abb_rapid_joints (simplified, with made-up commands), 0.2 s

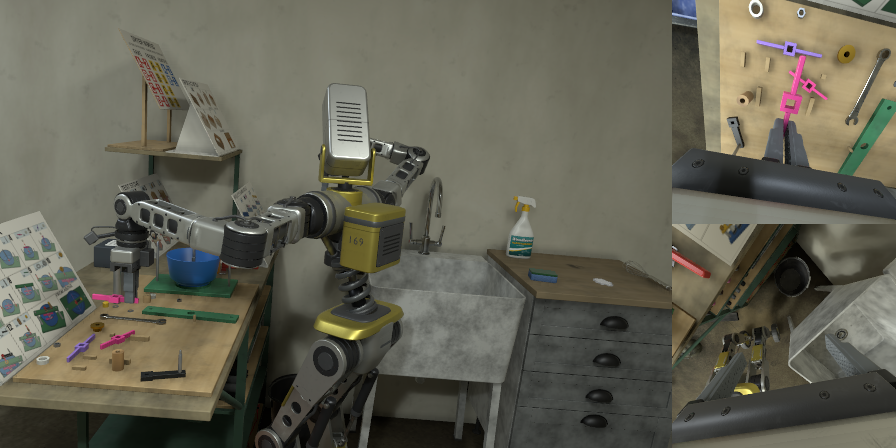R joints 3 115 22 116 -57 99 -147, 308 -349 298, 0 0 -100, 0 -100 0, 110. L joints 91 115 -84 108 -89 97 26, 225 556 145, 0 1 -100, 54 -84 -1, 5. Torso joints 414. Base. Camera -757 1244 580, 54 -82 -20, -82 -56 9
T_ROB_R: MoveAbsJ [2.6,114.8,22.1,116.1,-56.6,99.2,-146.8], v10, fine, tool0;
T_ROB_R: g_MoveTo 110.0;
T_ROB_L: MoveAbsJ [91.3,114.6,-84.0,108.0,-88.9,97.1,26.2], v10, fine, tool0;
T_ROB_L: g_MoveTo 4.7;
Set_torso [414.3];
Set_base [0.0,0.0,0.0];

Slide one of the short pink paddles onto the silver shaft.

T_ROB_R: MoveAbsJ [2.6,114.7,22.0,116.3,-56.7,99.1,-146.7], v10, fine, tool0;
T_ROB_L: MoveAbsJ [92.7,110.1,-82.3,115.0,-86.4,99.6,38.5], v400, fine, tool0;
T_ROB_L: g_MoveTo 0.3;
Set_torso [415.1];
Set_base [0.1,0.0,0.0];
